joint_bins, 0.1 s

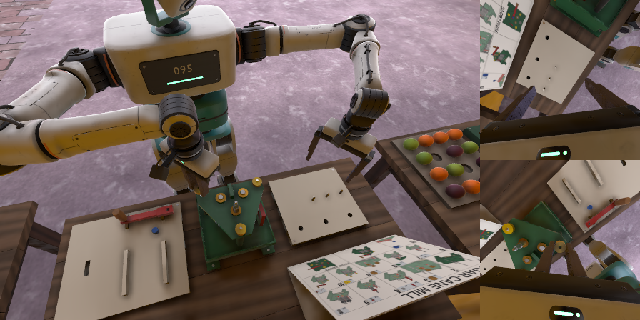R joints 101 22 -89 106 -78 93 -42, 391 -45 243, 0 0 -100, -81 -59 0, 29. L joints 112 70 -113 106 97 -86 -23, 426 371 189, 0 0 -100, -85 -53 0, 128. Torso joints 386. Base. Camera 688 -46 760, -54 22 -81, 35 94 2

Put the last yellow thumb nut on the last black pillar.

126 128 126 129 125 126 129 0 128 128 128 128 128 128 128 255 128 128 128 128
